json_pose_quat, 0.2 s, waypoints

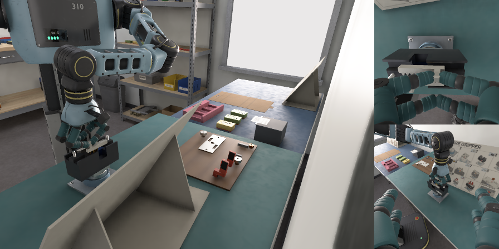R 325 -302 352, 30 83 -48, 93 -37 -6, 112, tips 19 -66 131, 19 66 131, -19 66 131, -19 -66 131. L 425 -58 125, -10 -1 -99, 41 -91 -3, 2, tips 19 9 108, 19 -9 109, -19 -6 107, -19 5 107. Base. Camera 1032 -160 460, -74 52 -42, 56 83 4
{"right": {"position": [0.325, -0.302, 0.352], "rotation": [0.308, -0.720, -0.470, -0.408], "gripper": 0.112, "thumb": [0.019, -0.066, 0.131], "index": [0.019, 0.066, 0.131], "middle": [-0.019, 0.066, 0.131], "ring": [-0.019, -0.066, 0.131]}, "left": {"position": [0.425, -0.058, 0.125], "rotation": [0.005, -0.976, -0.211, 0.052], "gripper": 0.002, "thumb": [0.019, 0.009, 0.108], "index": [0.019, -0.009, 0.109], "middle": [-0.019, -0.006, 0.107], "ring": [-0.019, 0.005, 0.107]}, "base": [0.000, 0.000, 0.000]}

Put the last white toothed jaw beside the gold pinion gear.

{"right": {"rotation": [0.307, -0.720, -0.470, -0.409]}, "left": {"position": [0.425, -0.058, 0.114], "rotation": [0.010, -0.976, -0.210, 0.054], "gripper": 0.000, "thumb": [0.019, 0.005, 0.105], "index": [0.019, 0.000, 0.103], "middle": [-0.019, 0.000, 0.102], "ring": [-0.019, -0.001, 0.103]}}
